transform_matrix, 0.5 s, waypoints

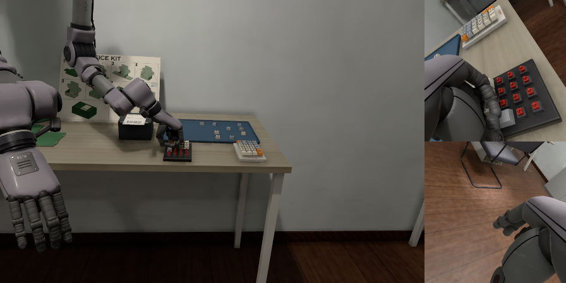R 611 -158 93, 0 0 -100, 100 0 0, 96, tips 15 -12 123, 26 105 124, 5 106 125, -16 106 122, -40 102 103. L 348 328 21, 1 0 -100, -49 -87 -1, 0, tips 14 -39 106, 21 -47 107, 5 -43 68, -11 -40 60, -27 -38 55. Base. Camera 1139 -298 460, -64 67 -38, 70 71 6
right matrix: 0.000 1.000 0.000 0.611 1.000 0.000 0.000 -0.158 0.000 0.000 -1.000 0.093; gripper: 0.096; thumb: 0.015 -0.012 0.123; index: 0.026 0.105 0.124; middle: 0.005 0.106 0.125; ring: -0.016 0.106 0.122; little: -0.040 0.102 0.103
left matrix: 0.874 -0.486 0.010 0.348 -0.486 -0.874 0.001 0.328 0.008 -0.006 -1.000 0.021; gripper: 0.000; thumb: 0.014 -0.039 0.106; index: 0.021 -0.047 0.107; middle: 0.005 -0.043 0.068; ring: -0.011 -0.040 0.060; little: -0.027 -0.038 0.055
base: 0.000 0.000 0.000

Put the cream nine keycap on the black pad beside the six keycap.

left matrix: 0.870 -0.493 0.004 0.354 -0.493 -0.870 -0.001 0.401 0.004 -0.001 -1.000 0.049; gripper: 0.010; thumb: 0.015 -0.028 0.109; index: 0.023 -0.064 0.110; middle: 0.005 -0.043 0.074; ring: -0.011 -0.040 0.066; little: -0.027 -0.038 0.060
